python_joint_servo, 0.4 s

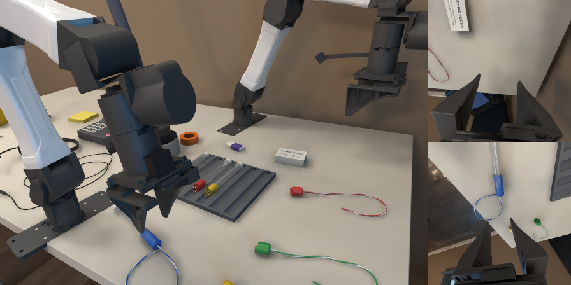R joints 12 -14 124 54 93 15, 287 -249 86, 28 1 -96, 5 100 2, 42. L joints 0 25 73 82 89 5, 397 294 124, -1 -1 -100, -8 100 -1, 75. Camera 611 -447 387, -61 66 -44, 75 66 -6
right.servo_j([0.212, -0.246, 2.168, 0.939, 1.622, 0.258])
right.gripper.move(0.042)
left.servo_j([0.002, 0.437, 1.280, 1.434, 1.562, 0.084])
left.gripper.move(0.075)

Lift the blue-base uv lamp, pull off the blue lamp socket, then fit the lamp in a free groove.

right.servo_j([0.452, -0.520, 2.448, 0.851, 1.758, 0.499])
